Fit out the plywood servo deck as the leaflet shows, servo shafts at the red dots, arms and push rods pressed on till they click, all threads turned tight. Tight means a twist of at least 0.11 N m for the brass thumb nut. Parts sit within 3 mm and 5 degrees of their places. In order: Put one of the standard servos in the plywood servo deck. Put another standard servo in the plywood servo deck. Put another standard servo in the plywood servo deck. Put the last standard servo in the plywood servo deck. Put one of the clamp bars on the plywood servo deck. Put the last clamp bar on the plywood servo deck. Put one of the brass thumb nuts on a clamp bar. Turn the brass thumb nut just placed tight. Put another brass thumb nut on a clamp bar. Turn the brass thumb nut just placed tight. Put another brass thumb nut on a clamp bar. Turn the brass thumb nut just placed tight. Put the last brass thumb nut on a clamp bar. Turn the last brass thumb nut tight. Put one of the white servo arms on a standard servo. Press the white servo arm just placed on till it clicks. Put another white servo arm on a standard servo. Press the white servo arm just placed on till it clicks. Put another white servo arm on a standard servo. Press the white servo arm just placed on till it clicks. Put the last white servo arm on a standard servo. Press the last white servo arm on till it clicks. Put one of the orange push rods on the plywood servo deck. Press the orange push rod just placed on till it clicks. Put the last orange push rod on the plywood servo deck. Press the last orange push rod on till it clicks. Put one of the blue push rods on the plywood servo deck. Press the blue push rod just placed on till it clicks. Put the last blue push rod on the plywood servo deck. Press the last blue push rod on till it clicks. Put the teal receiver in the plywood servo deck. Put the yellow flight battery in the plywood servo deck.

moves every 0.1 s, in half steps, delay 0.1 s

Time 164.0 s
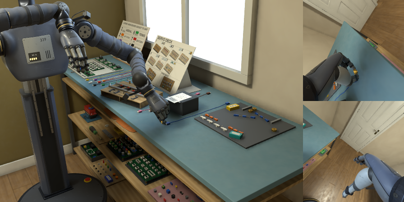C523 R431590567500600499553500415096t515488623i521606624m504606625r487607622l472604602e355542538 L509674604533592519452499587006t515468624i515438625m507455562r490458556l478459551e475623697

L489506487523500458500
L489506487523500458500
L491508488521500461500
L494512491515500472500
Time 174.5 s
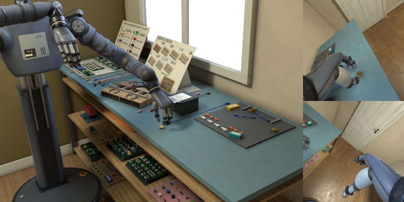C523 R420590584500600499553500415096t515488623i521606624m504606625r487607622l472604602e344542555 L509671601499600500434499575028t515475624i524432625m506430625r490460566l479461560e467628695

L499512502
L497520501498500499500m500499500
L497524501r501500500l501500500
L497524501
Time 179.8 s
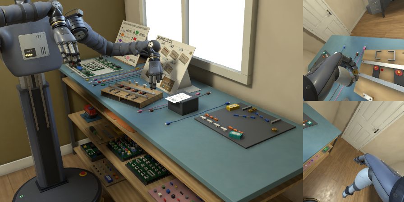C523 R420590584500600499553500415096t515488623i521606624m504606625r487607622l472604602e344542555 L500660683500600499498501600012t515468624i524440625m506441625r490457556l478458551e434621744

hold
L500500500
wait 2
L500502500
L501504498
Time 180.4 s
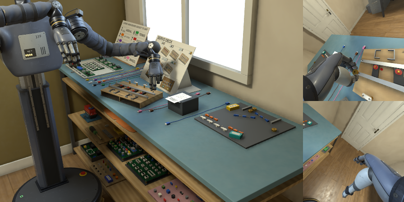C523 R420590584500600499553500415096t515488623i521606624m504606625r487607622l472604602e344542555 L500661683500600500498500600012t515468624i524440625m506441625r490457556l478458551e434621744

L499508497
L499510497
L500514500
L500516500
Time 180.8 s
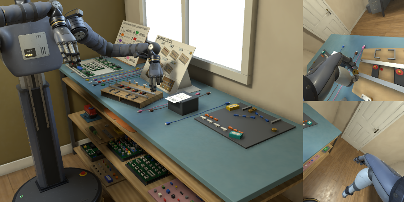C523 R420590584500600499553500415096t515488623i521606624m504606625r487607622l472604602e344542555 L500663682500600500498500600012t515468624i524440625m506441625r490457556l478458551e434622743

L500514500
L500508500
L500504500
hold
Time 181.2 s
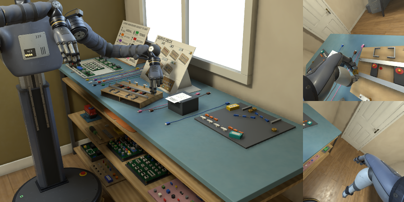C523 R420590584500600499553500415096t515488623i521606624m504606625r487607622l472604602e344542555 L500666683500600500498500600012t515468624i524440625m506441625r490457556l478458551e433623743

hold
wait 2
L500500500500514500500t500484495i498509497m500506497
L500502500501532498500t500483494
L501502498501560498500
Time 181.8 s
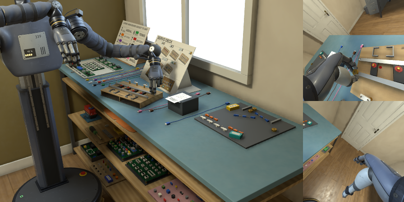C523 R420590584500600499553500415096t515488623i521606624m504606625r487607622l472604602e344542555 L499666683500600500505500600012t515468624i524440625m506441625r490457556l478458551e434622743

L500502500500584500500
L501502498500596500500
L501502498502598501500
L500500500502596501500
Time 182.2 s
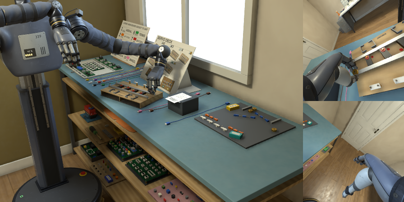C523 R420590584500600499553500415096t515488623i521606624m504606625r487607622l472604602e344542555 L500666682501600500561500579012t515468624i524440625m506441624r490457556l478458551e448616739

L501500498500596500500e578432468
L501500498500598500500e578414468
L500500500500598500500e575404461
L500500500500596500500
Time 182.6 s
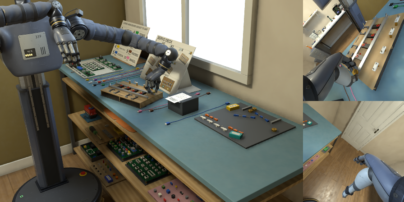C523 R420590584500600499553500415096t515488623i521606624m504606625r487607622l472604602e344542555 L500666682500600500598500519012t515468624i524440625m506441624r490457556l478458551e464602732

L500500500500596500500
L500500500500598500500
L500500500500592500500e520482475
L500500500500570500500
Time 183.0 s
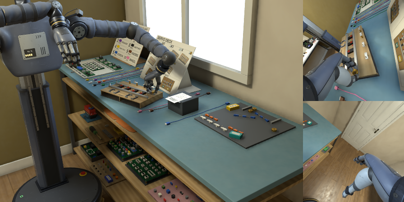C523 R420590584500600499553500415096t515488623i521606624m504606625r487607622l472604602e344542555 L500666682500600499587500450012t515468624i524440625m506441624r490457556l478458551e474591724

L500500500500544500500
L500500500500522500500
hold
hold
